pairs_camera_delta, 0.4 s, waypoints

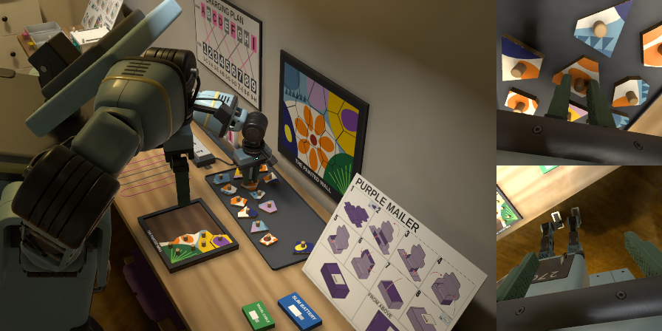R -122 25 1027, 1 84 54, 22 53 -82, 110. L 6 46 1848, -7 77 64, -88 26 -40, 21. Base. Camera 1873, 0 -84 -54

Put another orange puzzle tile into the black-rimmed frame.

R: position x=+0 y=+0 z=+0 | L: position x=+0 y=+0 z=+0 grip=-14 | base forward=+0 left=+0 turn_left=+0.0
